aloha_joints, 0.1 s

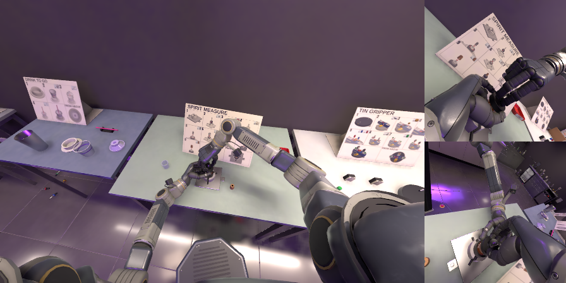R joints 29 53 -73 72 85 -80 -74, 463 -48 121, 0 0 -100, -31 95 0, 20, tips 16 28 124, 24 61 125, 6 63 126, -10 42 57, -22 42 51. L joints 26 4 -39 62 119 -47 -36, 465 -44 96, -1 -100 0, -100 1 -1, 28, tips 16 -17 124, 15 -75 126, 7 -45 62, -10 -43 56, -22 -42 50. Torso joints 723. Base. Head -9 50. Camera 109 -12 730, 64 -10 -76, -15 -99 0
[0.454, 0.066, -0.685, 1.077, 2.072, -0.827, -0.632, 0.29, 0.016, -0.017, 0.124, 0.015, -0.075, 0.126, 0.007, -0.045, 0.062, -0.010, -0.043, 0.056, -0.022, -0.042, 0.050, 0.504, 0.920, -1.272, 1.251, 1.477, -1.404, -1.296, 0.20, 0.016, 0.028, 0.124, 0.024, 0.061, 0.125, 0.006, 0.063, 0.126, -0.010, 0.042, 0.057, -0.022, 0.042, 0.051, 0.723, 0.000, 0.000, 0.000, -0.151, 0.868]

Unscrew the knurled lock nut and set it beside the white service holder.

[0.454, 0.066, -0.685, 1.073, 2.072, -0.830, -0.632, 0.13, 0.016, -0.035, 0.120, 0.016, -0.057, 0.122, 0.007, -0.044, 0.063, -0.010, -0.043, 0.056, -0.021, -0.042, 0.050, 0.306, 1.047, -1.276, 0.988, 1.613, -1.617, -1.751, 0.05, 0.015, 0.044, 0.119, 0.022, 0.053, 0.122, 0.006, 0.053, 0.122, -0.010, 0.043, 0.056, -0.022, 0.042, 0.051, 0.723, 0.000, 0.000, 0.000, -0.153, 0.868]
